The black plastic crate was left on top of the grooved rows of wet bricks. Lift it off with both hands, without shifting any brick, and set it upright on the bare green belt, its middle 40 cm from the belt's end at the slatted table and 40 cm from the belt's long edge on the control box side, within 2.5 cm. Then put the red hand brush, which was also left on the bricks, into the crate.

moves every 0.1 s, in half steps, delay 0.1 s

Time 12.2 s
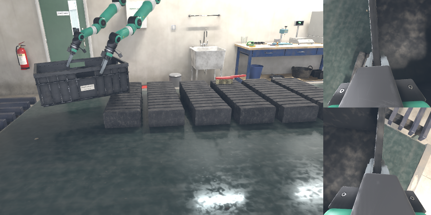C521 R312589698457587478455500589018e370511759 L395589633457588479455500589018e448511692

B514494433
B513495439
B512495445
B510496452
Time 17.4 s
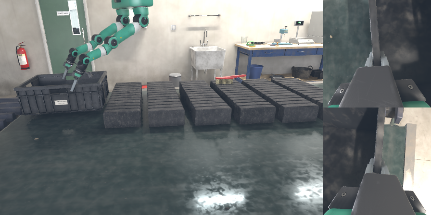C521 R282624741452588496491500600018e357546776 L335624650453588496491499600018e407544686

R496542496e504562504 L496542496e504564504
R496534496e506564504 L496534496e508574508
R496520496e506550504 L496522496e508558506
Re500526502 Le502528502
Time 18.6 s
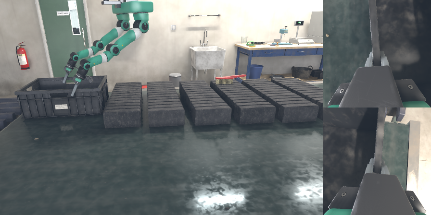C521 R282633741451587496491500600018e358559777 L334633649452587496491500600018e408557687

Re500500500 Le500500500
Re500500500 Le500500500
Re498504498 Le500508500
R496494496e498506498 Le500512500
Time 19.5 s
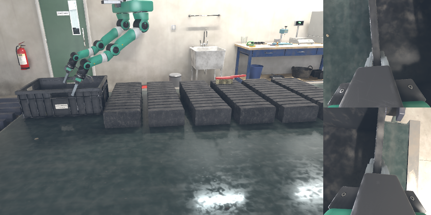C521 R282633741451587495491500600018e359559777 L335632650452588496491500600018e408557688

L496496498
hold
R496500498500500500534 L496500498500500500534
hold
hold
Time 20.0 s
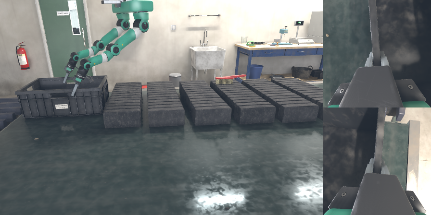C521 R282633741451587495491500600018e359559777 L335633650452587496491500600018e409557688

hold
R502504502
hold
hold
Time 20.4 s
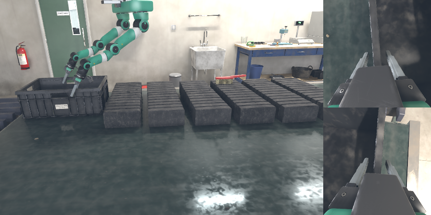C521 R282633741451587495491500600052e359558777 L334632649452587496491500600052e408556687

hold
hold
R500498500 L500496500
R500488500e500490500 L500488500e500488500
R500472500e500472500 L500472500e500472500
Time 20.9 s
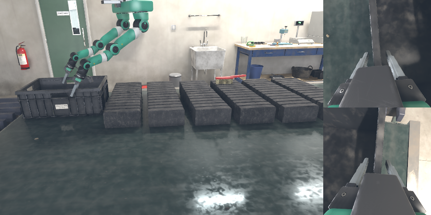C521 R282633741451587495491500600052e358558777 L334632649452587496491500600052e408556687

R500452500e502460502 L500454500e502458502
R500436500e500448500 L500436500e502448500
R502432500e500440498 L500432500e500440498
R502432500e498434498 L500432500e498436498
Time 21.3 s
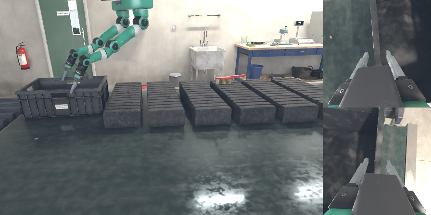C521 R282625741451587496491500600052e359553777 L334625649452588496491500600052e408551687

R500434500e498434498 L500434500e498436498
R502436502e498436500 L502438502e500438498
R502436502e498438500 L502438502e500438498
R502436502e498438500 L502436500e500438498
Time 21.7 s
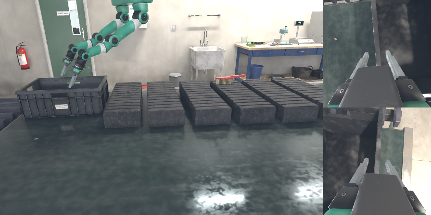C521 R282615741451587496492500600052e358543777 L334614649452588496491500600052e408541687

R502438502e500440500 L502438500e500440500
R502448502e502444502 L500446500e502444502
R502462502e500452500 L500462502e500450500
hold
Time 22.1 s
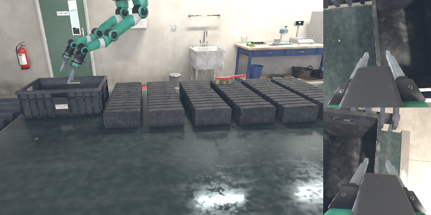C521 R282605741451587496491500600052e359533777 L334605649452587496491500600052e408531687

R500492500
L500498500
hold
hold
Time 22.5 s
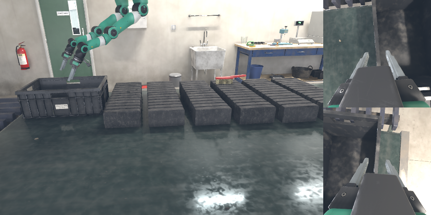C521 R282604741451587495491500600052e358529777 L334604649452587496491500600052e408527687

hold
B500500501
B497502507
B493505516
B488508527
B484511536
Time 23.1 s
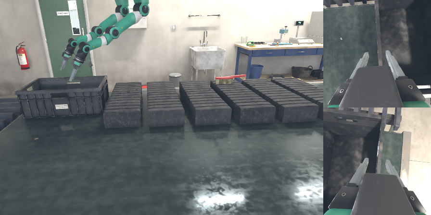C521 R285604736451587494489500599052e360529776 L339604647452588494489500599052e411527687

B479513545
B475515554
B471517562
B468519569
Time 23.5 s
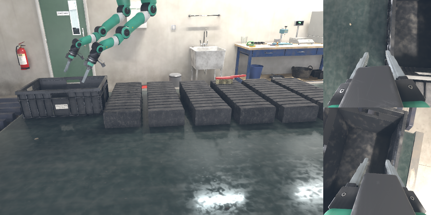C521 R301604717452587488476500597052e369529766 L367603635453587488476500597052e430527684

B465521575
B463522580
B461523584
B460523587
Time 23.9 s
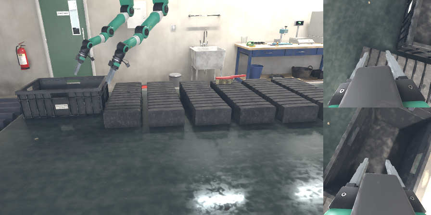C521 R332604690456587478456500590052e387529753 L414603624457587478456500590052e464527685

B459523589
B459523589
B459524588
B461523586
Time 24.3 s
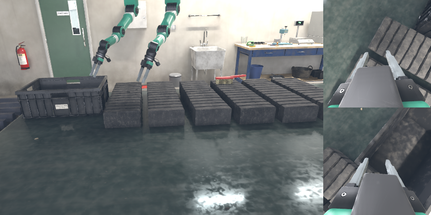C521 R374604668462587468435500576052e412529743 L469603624463587469435500576052e503527696

B462522582
B464521578
B466520573
B470519567
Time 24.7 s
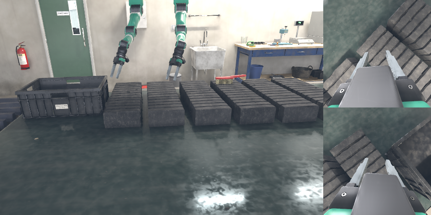C521 R416604657471587460420500560052e437529739 L519603636471587461420500560052e537527714

B474517559
B477515550
B481512542
B485509533
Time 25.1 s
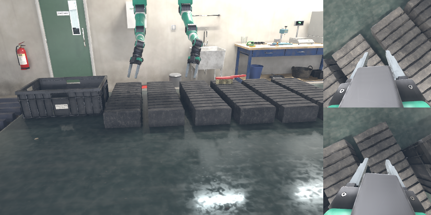C521 R447604656477587456411500546052e456529739 L552603651478587457411500546052e558527732

B490506523
B495504512
B499503506
B501504508
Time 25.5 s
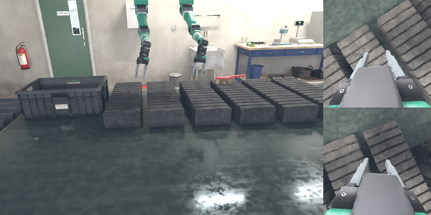C521 R458604656480587455409500541052e463529741 L563604658480587456409500541052e566527740

B501509517
B501514528
B502520538
B502525547
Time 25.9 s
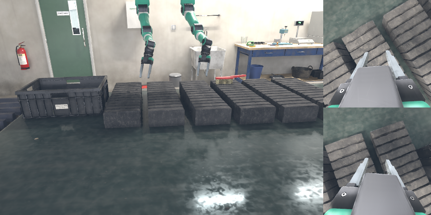C521 R470604653483587454407500536052e469529739 L575604660483588455407500536052e572527743

B502529555
B502533563
B503536570
B503539576
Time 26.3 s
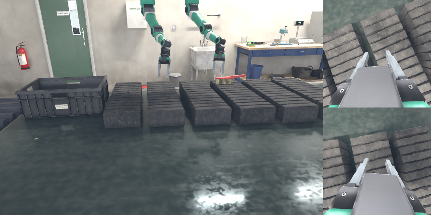C521 R506604649490587452402500521052e490529734 L609604673490587453402500521052e591527752

B502542581
B502544584
B502545587
B503546588
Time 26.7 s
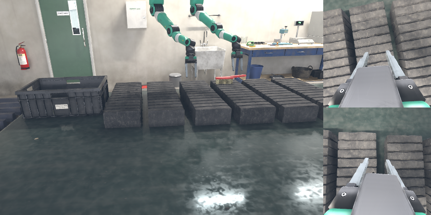C521 R551604652500587451400500501052e523529732 L647603695500587452400500501052e617527772

B503546589
B503546588
B502545586
B502543583
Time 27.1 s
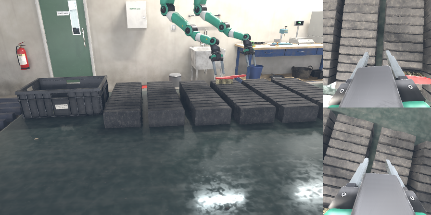C521 R612604671513587452403500474052e559529738 L693603738513587453404500474052e640527800

B502541579
B502538574
B503535568
B503531561
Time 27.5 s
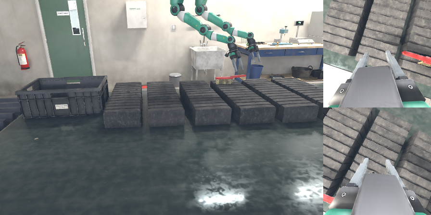C521 R655604697523587456411500454052e589529751 L719603780523587457411500454052e654527830

B503527553
B502523544
B501518535
B501513525
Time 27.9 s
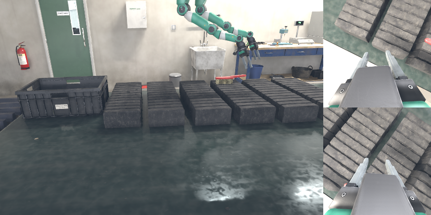C521 R679604719529587460419500442052e608529764 L731603810528587461419500441052e660527852

B501508515
hold
hold
hold
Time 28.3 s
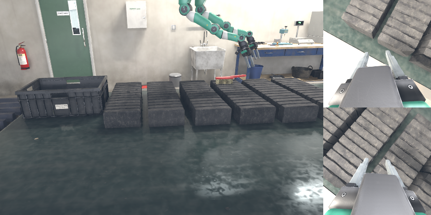C521 R685604725531587461421500439052e613529769 L733603818530587462421500438052e661527860

hold
hold
R505508516500488502503
R507518530500476502505
R510526548502464504500
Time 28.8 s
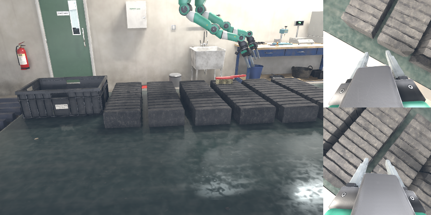C521 R685604724531587461421500438052e613529769 L733603818530588462421500438052e661527859

R511530558502458504504
R509530562502454506500
R507530566502454506500
R503532566502452506500
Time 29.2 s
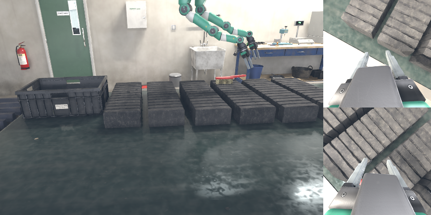C521 R687608733536588469436499423060e611533771 L733603818530588462421500438052e661527859

R501530566504452504505
R497530564504452504500
R495528564502452506503
R495528564502454506500
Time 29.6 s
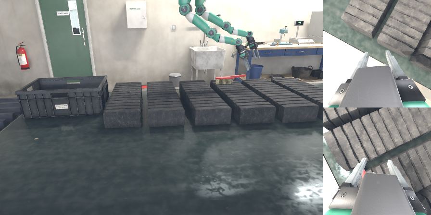C521 R687613743540590481459499409065e608537773 L733603818530588462421500438052e661527859

R493528564502454506500
R491528564502454506500
R489528563502454504504
R489526557502456504500
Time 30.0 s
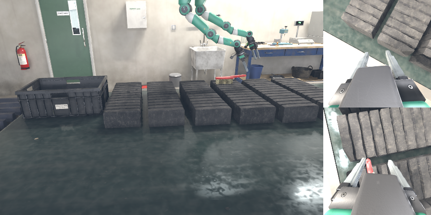C521 R686617754541591492483499401068e607539775 L733603818530588462421500438052e661527859

R490522548502462504500
R493514532
R497506518502488502500
R498502506
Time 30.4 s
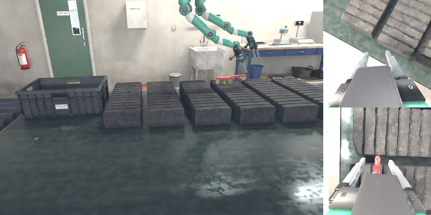C521 R685621761540592501504499400072e607539776 L733603818530588462421500438052e661527859

hold
hold
hold
R484514491500500498500
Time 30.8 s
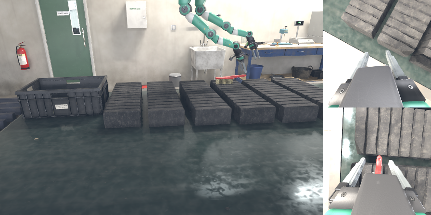C521 R684621763539592503507500400072e607539776 L733603818530588462421500438052e661527859

R467530483500500496496
R443548481
R433558485500502498480
R438562491
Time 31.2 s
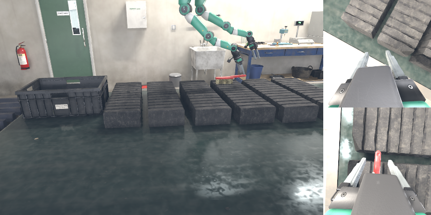C521 R679626761540591503507500400061e603543776 L733603818530588462421500438052e661527859

R448562494500502500490
R468552497
R484538499
R496520500
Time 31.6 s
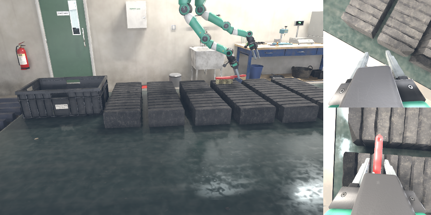C521 R671636760540591502506500400044e596549776 L733603818530588462421500438052e661527859

hold
R500504500
R500502500500500500460
R500500500500500500460
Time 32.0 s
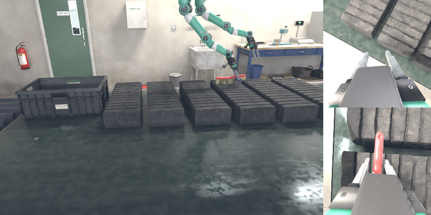C521 R671637760540591502506500400044e598547775 L733603818530588462421500438052e661527859

R500500500500500500460
hold
R500500500500500500472
hold
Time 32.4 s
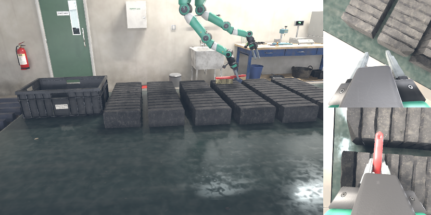C521 R671637760540591502506500400022e598547775 L733603818530587462421500438052e661527859

hold
hold
R508478494
R515458479
R514446445
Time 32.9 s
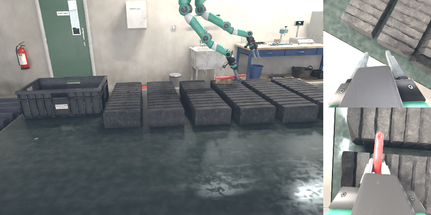C521 R671636759541591502506500400022e598548775 L733604818530588462421500438052e661527859

R506448412500502500500
R497458398500514500500
R491468398498528500500
R486476405496542498500
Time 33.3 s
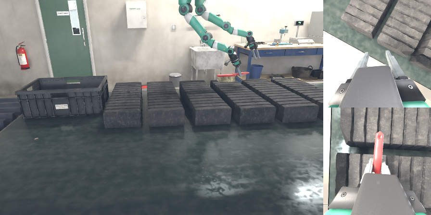C521 R672628747541591501503500400022e597546771 L733603818530587462421500438052e661527860

R482480403496546498500
R475478395496548498500
R469476387496548498500
R463474380496548498500
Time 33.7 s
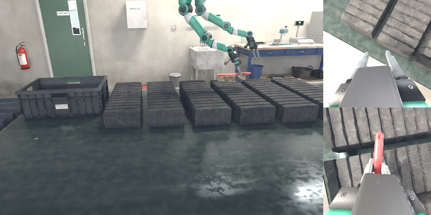C521 R670625733542590491481499402022e595546767 L733604818530588462421500438052e661527860

R455474378496548498500
R448472374496548498500
R440472373496548498500
R432472373498548500500
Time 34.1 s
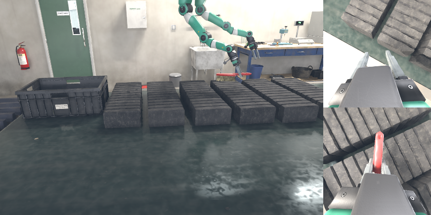C521 R662621711539589477453498412022e593545761 L733603818530587462421500438052e661527860

R426472373498548500500
R420472377498548500500
R417470380496548498500
R409472386496546498500
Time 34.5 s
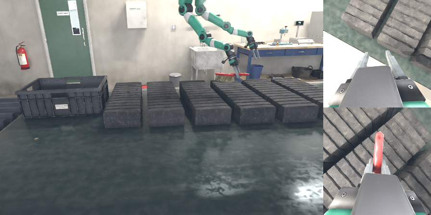C521 R652617694533589468434497425022e590543754 L733603818530587462421500438052e661527860

R405472388496546498500
R401472392498544498500
R395472399498544498500
R392470403498544498500
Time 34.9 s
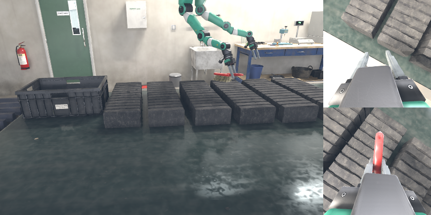C521 R637613676525587458417497444022e586540747 L733603818530587462421500438052e661527860

R386470407498544500500
R384470411498544500500
R380470417498544500500
R376472423498544498500
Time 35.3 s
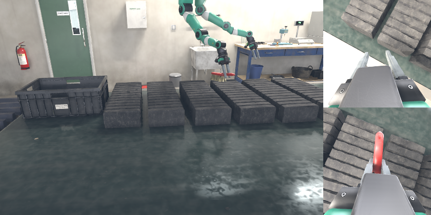C521 R619608660516586452406498466022e581537741 L733603818530587462421500438052e661527860

R373472430498544498500
R371472434498544498500
R369470440498542498500
R376474447498540498500
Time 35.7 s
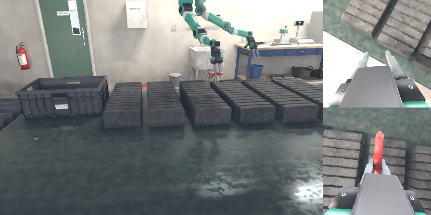C521 R599604649505585448401499489022e575534735 L733603818530588462421500438052e661527860

R388476457498536498500
R423484471500524500500
hold
hold
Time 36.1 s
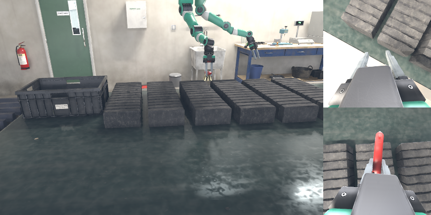C521 R580600641495584447401500510022e569530730 L733603818530587462421500438052e661527860

R498498500502502500500
hold
hold
hold
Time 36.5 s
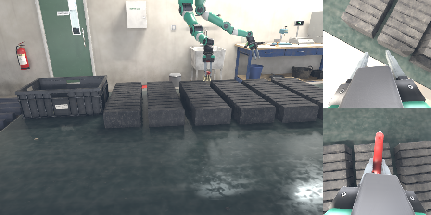C521 R579600640494585447401500512022e569528729 L733603818530588462421500438052e661527860

B500498498
B499494494
B498487488
B496479481
B495471473
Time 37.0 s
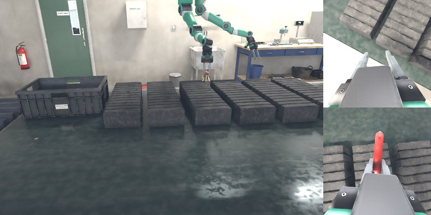C521 R575600639493585447401500513022e566528727 L732603814529588462420500440052e660527856

R498496498502500500500 B493463466
B492457460
B490451455
B489446450
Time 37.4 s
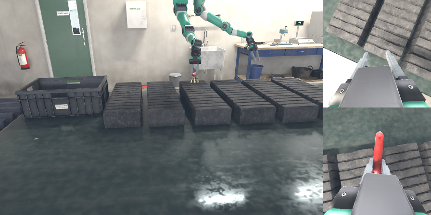C521 R549600629488585448402500522022e548528718 L720603789526588459415500447052e653527838

B487441445
B486436440
B485432437
B484429434
